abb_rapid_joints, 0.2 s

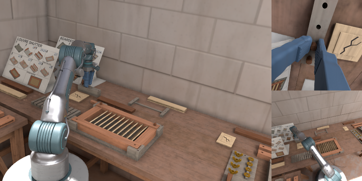R joints -8 50 55 0 75 -62, 733 100 56, -1 1 -100, -94 34 1, 12. Torso joints 27. Base. Camera -753 -432 761, 90 12 -42, 18 -98 10
MoveAbsJ [-8.0,49.8,55.1,0.5,75.3,-62.2], vmax, fine, tool0;
g_MoveTo 12.4;
Set_torso [27.3];
Set_base [0.0,0.0,0.0];

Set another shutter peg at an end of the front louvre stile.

MoveAbsJ [-8.0,48.8,52.6,0.5,78.8,-62.1], vmax, fine, tool0;
g_MoveTo 7.4;
Set_base [0.1,0.1,0.0];
